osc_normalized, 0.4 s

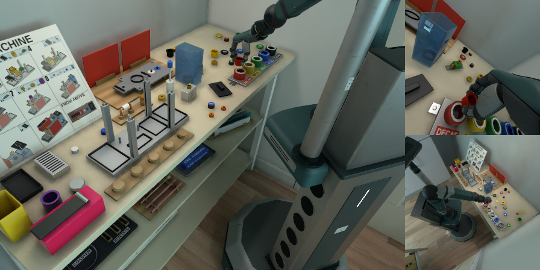R 457 150 919, 1 0 -100, 95 32 1, 23, tips 15 27 124, 24 65 125, 7 66 125. Base. Camera -496 670 1471, 69 -29 -66, -33 -94 7

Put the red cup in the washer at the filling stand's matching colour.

[-0.072, -0.028, -0.038, 0.000, 0.000, 0.000, 0.82, 0.000, 0.000, 0.000, 0.000, 0.000, 0.000, -0.006, -0.008, -0.005, 0.000, 0.000, 0.000]
